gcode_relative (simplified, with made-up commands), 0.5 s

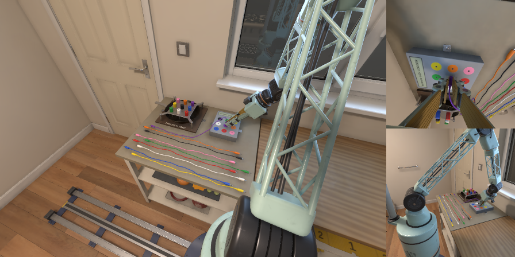R 547 -428 874, 45 34 -82, -60 80 0, 10. Base. Camera 49 166 1560, 60 -38 -71, -54 -84 0

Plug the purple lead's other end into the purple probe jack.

G91 G1 X-1.7 Y-2.0 Z13.3 A0.0 B0.0 C0.0 S20.7
